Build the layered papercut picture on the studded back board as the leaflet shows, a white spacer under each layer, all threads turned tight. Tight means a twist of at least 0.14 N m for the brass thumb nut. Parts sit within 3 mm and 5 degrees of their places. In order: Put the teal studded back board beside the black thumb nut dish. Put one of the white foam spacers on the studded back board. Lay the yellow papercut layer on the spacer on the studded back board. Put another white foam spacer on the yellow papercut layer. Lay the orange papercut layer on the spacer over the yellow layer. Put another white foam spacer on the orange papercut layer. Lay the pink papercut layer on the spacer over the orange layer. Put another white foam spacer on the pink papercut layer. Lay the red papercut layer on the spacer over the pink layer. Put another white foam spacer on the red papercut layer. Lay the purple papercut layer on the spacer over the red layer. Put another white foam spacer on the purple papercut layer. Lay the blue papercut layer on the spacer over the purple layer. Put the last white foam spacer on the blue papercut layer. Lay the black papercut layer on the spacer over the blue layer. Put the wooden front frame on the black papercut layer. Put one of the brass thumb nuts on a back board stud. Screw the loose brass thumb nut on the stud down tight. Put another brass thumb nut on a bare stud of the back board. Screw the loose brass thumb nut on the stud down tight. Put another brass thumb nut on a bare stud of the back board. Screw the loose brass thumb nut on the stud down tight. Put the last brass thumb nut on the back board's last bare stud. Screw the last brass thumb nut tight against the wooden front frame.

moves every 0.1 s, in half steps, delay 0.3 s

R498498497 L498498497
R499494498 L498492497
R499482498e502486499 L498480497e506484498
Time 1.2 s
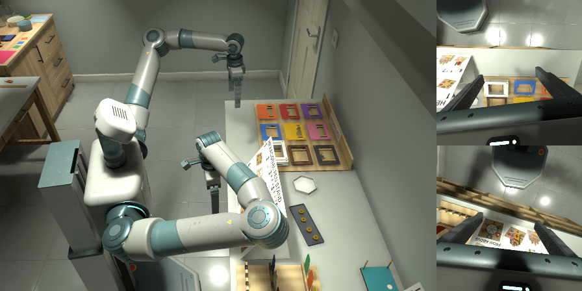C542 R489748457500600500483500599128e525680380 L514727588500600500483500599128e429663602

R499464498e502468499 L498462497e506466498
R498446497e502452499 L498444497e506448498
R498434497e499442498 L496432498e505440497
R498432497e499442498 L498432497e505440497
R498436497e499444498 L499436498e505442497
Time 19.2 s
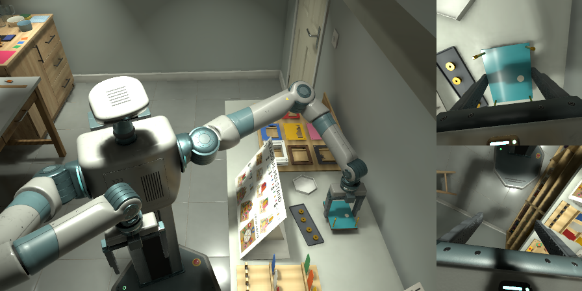C542 R441724380500600500593500536128e372656331 L618797476500600500600500502104e572687531

L495534518
L499526506
L498518501
hold
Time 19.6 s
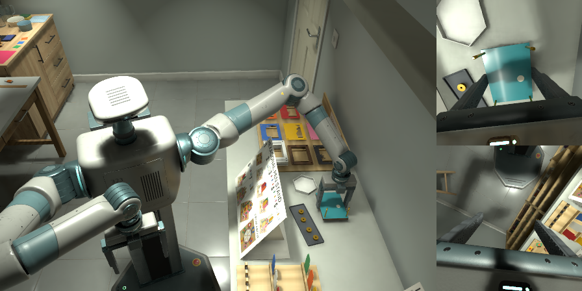C542 R441724380500600500593500536128e372657331 L615801488500600500600500502104e567684538

hold
hold
hold
L498498501500500500510
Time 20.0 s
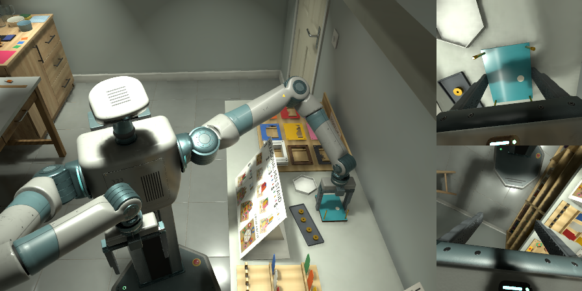C542 R441724380500600500593500536128e372656331 L615804488500600500600500502104e568685537

hold
hold
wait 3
L497496502
L497484502
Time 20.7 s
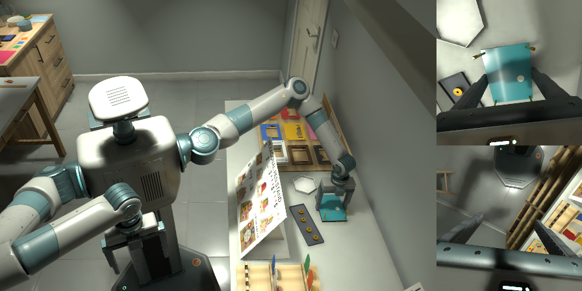C542 R441724380500600500593500536128e372656331 L615804488500600500600500502114e568685537

L498466501
L498440501
L497418499
L497406499
L497406499
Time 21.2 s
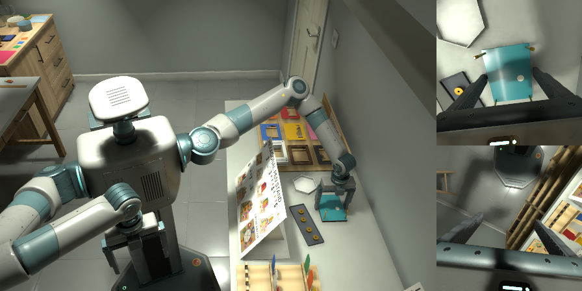C542 R442724380500600500593500536128e372656331 L615802488500600500600500502114e566684538

L498420501
L497440502e487492513
L497464502
hold
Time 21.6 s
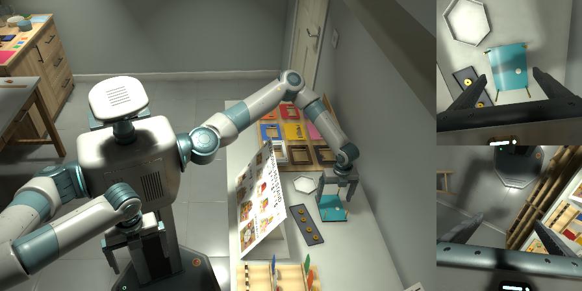C542 R441724380500600500593500536128e372656331 L615787488500600500600500502114e562679543

hold
hold
B499500501
B492504508
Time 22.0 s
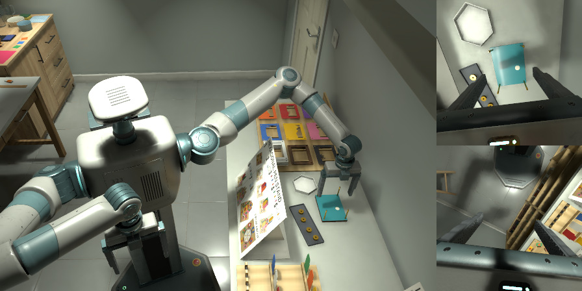C542 R441724380500600500593500536128e372656331 L615781488500600500600500502114e561679544

B479511520
B465517534
B454522544
B449524550
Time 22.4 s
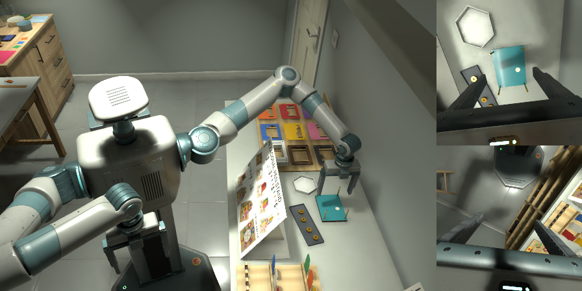C542 R444724383500600501593499538128e376656334 L614781495500600501600500505114e559679551

B450524548
B457520542
B469514530
B485507516
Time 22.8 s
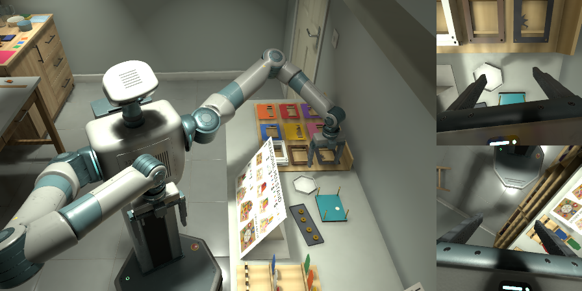C542 R456723412500600499587500550128e396656351 L610782546500600500598500518114e548679591

B492506510
B486512517
B473522531
B462530542
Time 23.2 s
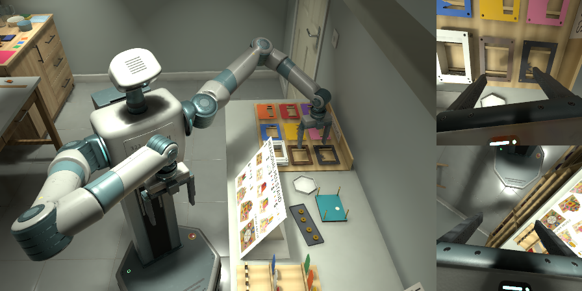C542 R460723423500600500583500555128e403657359 L605781566500600500597500524114e541679608

B455535547
B454535547
B460531543
B471523533
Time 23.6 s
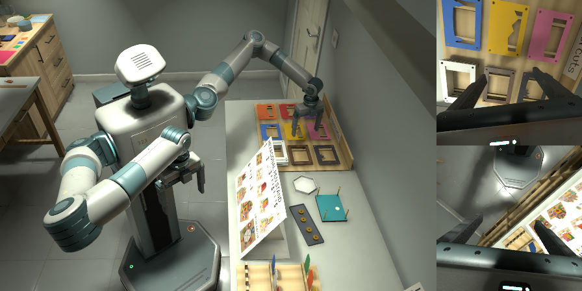C542 R469724440500600501578500562128e416656370 L601781596500600501595500532114e534679628

B484513519
L500494488
hold
hold
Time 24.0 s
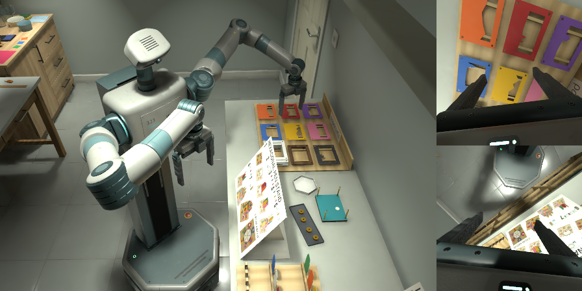C542 R476723467500600499571500571128e432657391 L590781636500600499590500543114e519679662

hold
hold
hold
hold
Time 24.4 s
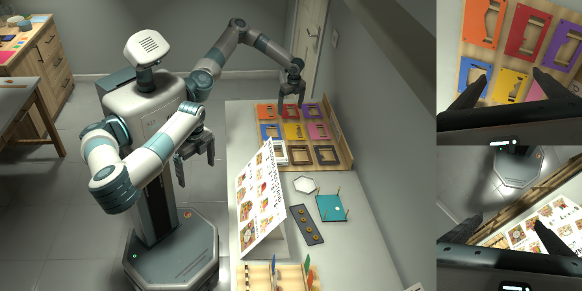C542 R477724465500600501571500571128e434657392 L590781635500600500590500543114e518679665

hold
hold
hold
hold
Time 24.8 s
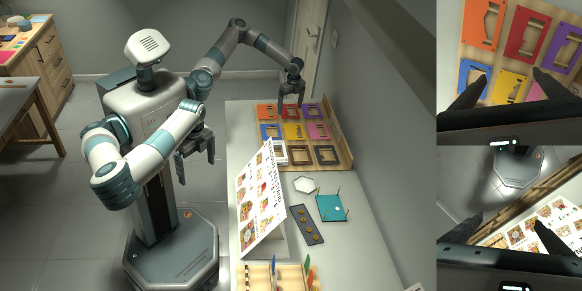C542 R477724467500600500570500571128e434656393 L590781636500600500590500543114e518679665

hold
L491498482500504500460
L483498459500508500460
L471498426500514500460
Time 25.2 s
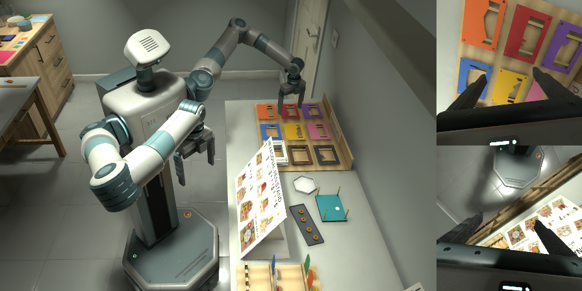C542 R477724467500600500570500571128e434656393 L590781636500600500590500543114e518679665

L460498402500518500460
L453498385500520500468
L449498378500522500500e528510489
L448498376500524500500e534520487
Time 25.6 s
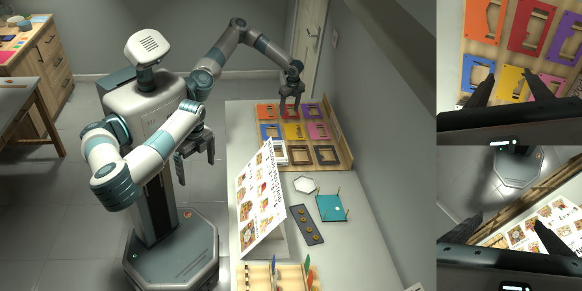C542 R477724467500600500570500571128e434656393 L588781629500600500592500539073e519678664

L449498375497524499500
L449498375497524499500
L448500374498524501500
L448500374498524501500
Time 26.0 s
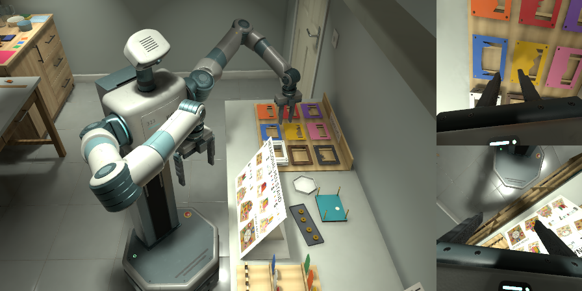C542 R477724466500600500570500571128e434656393 L580781609500600501596500526042e523679663

L449500375498524501500
L451504381500522500500
L455512391500522500500
L465522418500516500500
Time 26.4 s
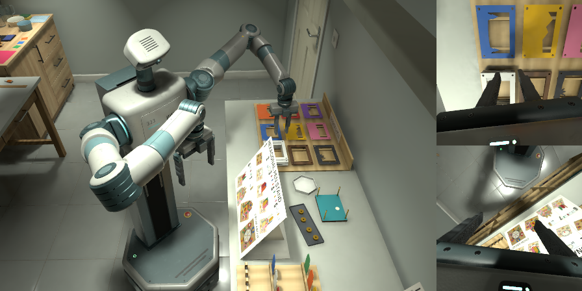C542 R477724466500600500570500571128e434656393 L571782585500600500599500511042e535685656

L475530444
L487524473
L492512488
hold
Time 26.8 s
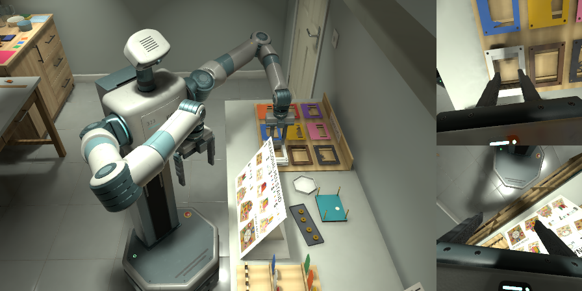C542 R477724466500600500570500571128e434656393 L565784571500600501600500501042e544690650

hold
hold
hold
hold
hold
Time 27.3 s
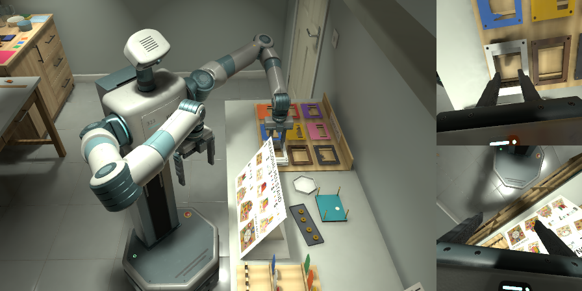C542 R477724467500600500570500571128e434656393 L564787569500600500600500501042e548692647

L498498501
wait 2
L498512508
L499524513
L499532513
L498530508
L496520505
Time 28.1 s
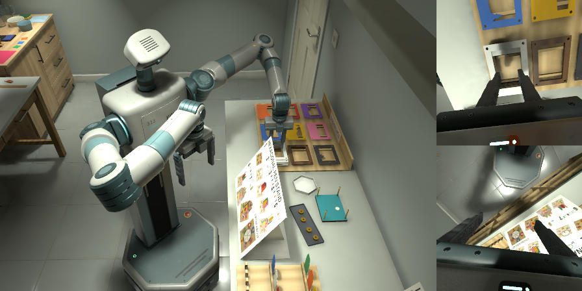C542 R477724467500600500570500571128e434656393 L564789570500600500600500501042e547692647

L497510502500502500500
hold
L497498499500500500511
hold
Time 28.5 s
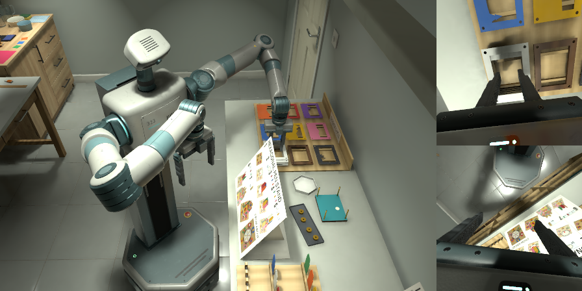C542 R477724467500600500570500571128e434656393 L565793571500600500600500501042e548692647

hold
hold
L497496499
L497482499
L498468501
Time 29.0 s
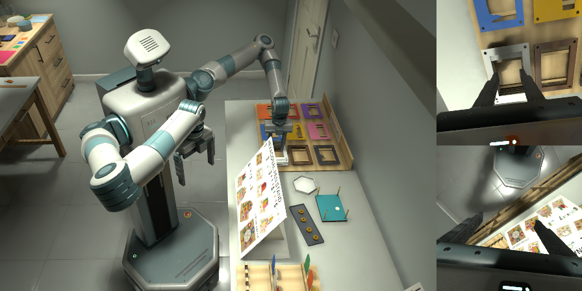C542 R477724467500600500570500571128e434656393 L564793571500600500600500501051e548692647

L498456501
L497456502
L497468499
hold
hold
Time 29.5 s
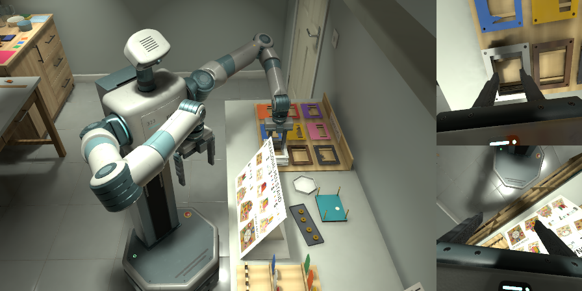C542 R477724467500600500570500571128e434656393 L564788571500600500600500501051e546691648

hold
L508496480
L520496458
L540494426
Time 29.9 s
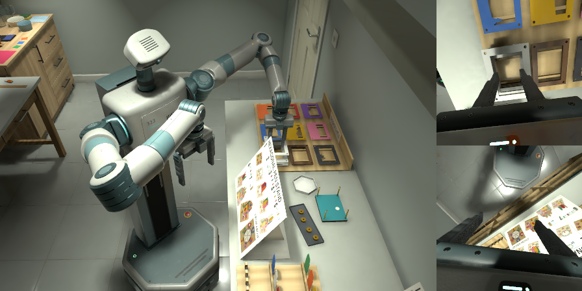C542 R477724467500600500570500571128e434656393 L564785571500600500600500501051e546690649

L553496403
L564494386
L567494377
L569492376e578550386
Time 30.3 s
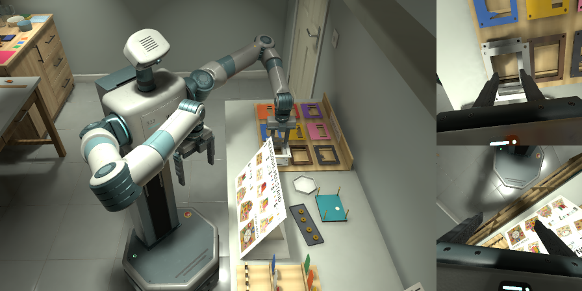C542 R476724467500600500570500571128e434656393 L569785563500600500600500500051e554696641

L568492374
L569492376
L569492376
L569494376
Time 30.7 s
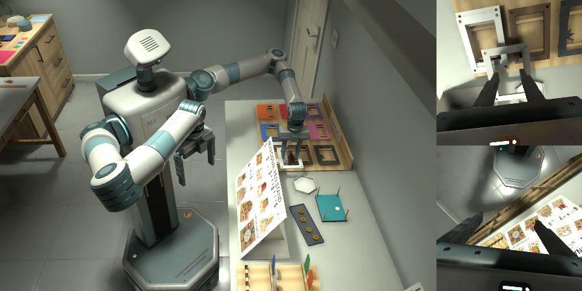C542 R477724466500600500570500571128e434656393 L581785543499600500600501501051e567705623

L569492376
L569494376e539516369
L569492376
L569494376
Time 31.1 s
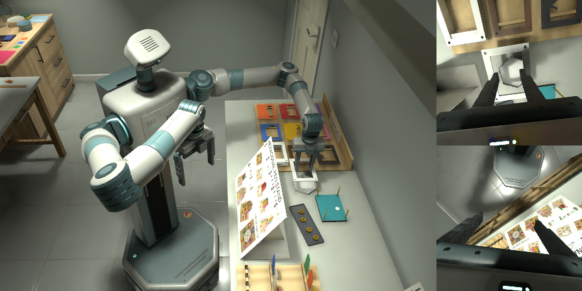C542 R477724466500600500570500571128e434656393 L591784525499600501600501500051e574710608

L569494376
L569498378
L565502383
L553504403
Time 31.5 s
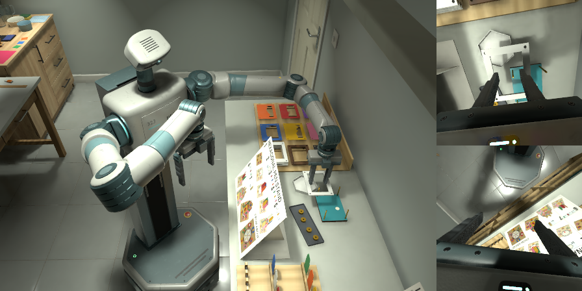C542 R477724467500600500570500571128e434656393 L603783504499600501600501501051e580712585

L539506429
L523506459
hold
hold
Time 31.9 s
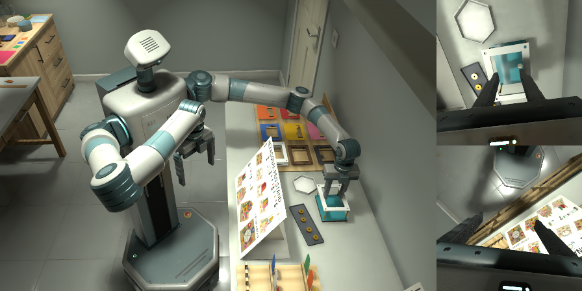C542 R477724466500600500570500571128e434656393 L615784483498600501600502501051e581714559

hold
hold
hold
L498498504
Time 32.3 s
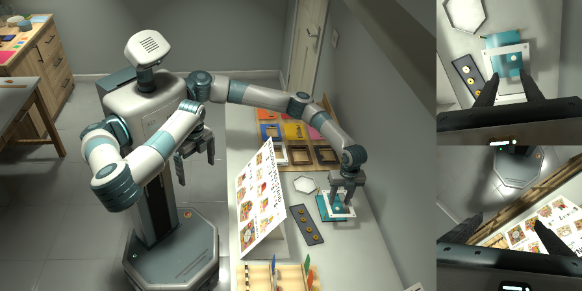C542 R477724467500600500570500571128e434656393 L617784479499600500600501501051e580714556

L496498508499498498500
L496496512
L494496513
L495496515500498500500
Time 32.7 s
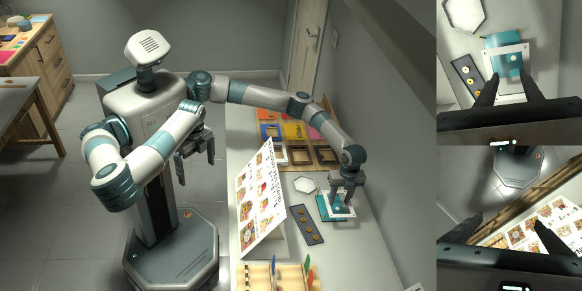C542 R477724466500600500570500571128e434656393 L617785479500600500600500501051e580714556

L494498516
L493498514
L494498516
L494496516
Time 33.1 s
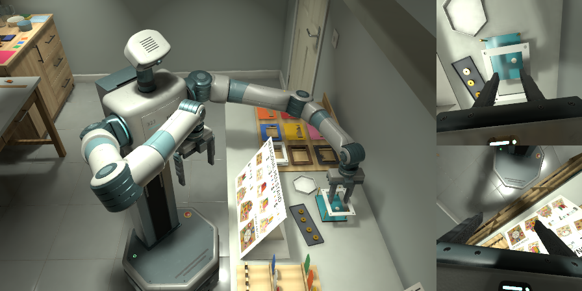C542 R477724467500600500570500571128e434656393 L617784482500600500600500502051e581715559

L494496516
L493496514
L494498513
L494498513
